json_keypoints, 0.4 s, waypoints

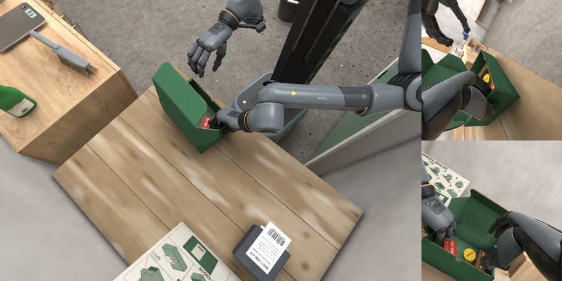R 510 -37 182, 43 13 -89, 90 -2 44, 52, tips 17 12 124, 27 81 125, 6 81 125, -16 81 121. L 575 117 55, 35 -1 -94, -5 100 -3, 4, tips 17 -37 123, 24 -56 125, 6 -58 124, -14 -61 120. Base. Camera 783 318 754, -20 -27 -94, -76 65 -2
{"right": {"points": [458.1, -53.1, 288.8, 477.6, -36.8, 166.1, 542.8, -38.2, 197.7], "thumb": [16.6, 12.1, 124.0], "index": [26.6, 80.9, 124.8], "middle": [5.6, 81.4, 124.7], "ring": [-15.6, 81.1, 120.8]}, "left": {"points": [533.0, 118.6, 167.3, 574.9, 129.0, 54.7, 576.1, 105.4, 55.4], "thumb": [16.9, -37.0, 123.1], "index": [24.3, -56.0, 124.9], "middle": [5.6, -58.2, 124.2], "ring": [-13.8, -60.7, 120.0]}, "base": [0.0, 0.0, 0.000]}

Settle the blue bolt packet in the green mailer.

{"right": {"points": [488.8, -57.4, 245.7, 472.3, -39.5, 122.7, 543.9, -40.9, 134.3], "thumb": [16.7, 11.5, 124.0], "index": [26.3, 81.1, 124.8], "ring": [-15.7, 81.3, 120.9]}, "left": {"points": [533.1, 119.4, 158.5, 573.7, 128.4, 45.5, 574.8, 108.4, 46.1], "thumb": [23.5, -65.2, 110.0], "index": [22.4, -37.3, 116.0], "middle": [5.6, -49.5, 120.4], "ring": [-14.1, -59.6, 119.9]}, "base": [0.0, 0.0, -0.001]}
